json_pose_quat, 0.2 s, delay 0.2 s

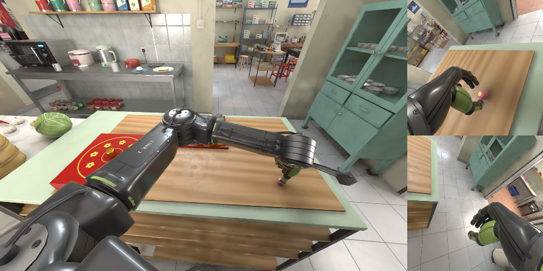R 290 -446 228, 0 0 -100, 97 -25 0, 15, tips 15 32 125, 21 62 125, 4 62 125, -12 62 122, -27 64 109. L 490 -84 56, 0 1 -100, -97 22 0, 38, tips 15 -20 124, 24 -73 125, 6 -73 125, -10 -40 66, -21 -39 59. Base. Head 27 39. Camera 97 36 475, 70 36 -62, 46 -89 0
{"right": {"position": [0.290, -0.446, 0.228], "rotation": [0.002, -0.792, -0.611, 0.001], "gripper": 0.015, "thumb": [0.015, 0.032, 0.125], "index": [0.021, 0.062, 0.125], "middle": [0.004, 0.062, 0.125], "ring": [-0.012, 0.062, 0.122], "little": [-0.027, 0.064, 0.109]}, "left": {"position": [0.490, -0.084, 0.056], "rotation": [0.004, -0.623, 0.782, 0.003], "gripper": 0.038, "thumb": [0.015, -0.020, 0.124], "index": [0.024, -0.073, 0.125], "middle": [0.006, -0.073, 0.125], "ring": [-0.010, -0.040, 0.066], "little": [-0.021, -0.039, 0.059]}, "base": [0.000, 0.000, 0.000], "head": [0.474, 0.672]}

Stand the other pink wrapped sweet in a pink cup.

{"right": {"position": [0.290, -0.446, 0.229], "middle": [0.004, 0.061, 0.126]}, "left": {"position": [0.489, -0.084, 0.047], "rotation": [0.004, -0.624, 0.781, 0.001], "gripper": 0.036, "thumb": [0.015, -0.022, 0.124], "index": [0.024, -0.071, 0.125], "middle": [0.006, -0.070, 0.125], "ring": [-0.010, -0.040, 0.065]}, "head": [0.475, 0.672]}
